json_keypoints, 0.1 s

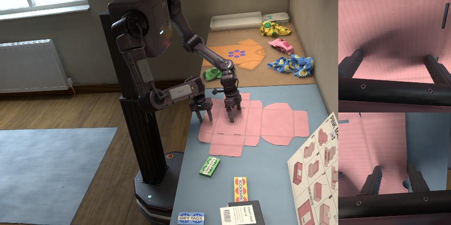R 290 -18 29, 17 2 -98, -98 -6 -17, 45. L 430 68 16, 13 -2 -99, 13 99 0, 109. Base. Camera 723 -1305 1022, -37 74 -56, 93 34 -16
{"right": {"points": [269.3, -20.2, 147.0, 322.0, -15.9, 34.5, 257.9, -19.5, 23.2]}, "left": {"points": [413.9, 70.3, 134.7, 438.5, 132.3, 15.8, 421.5, 4.2, 15.7]}, "base": [0.0, 0.0, 0.000]}

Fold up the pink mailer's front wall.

{"right": {"points": [264.2, -27.2, 164.7, 330.2, -16.7, 60.0, 269.1, -19.9, 40.8]}, "left": {"points": [409.2, 70.0, 118.7, 432.2, 133.5, 0.1, 416.2, 4.5, -0.8]}, "base": [0.1, -0.1, 0.000]}
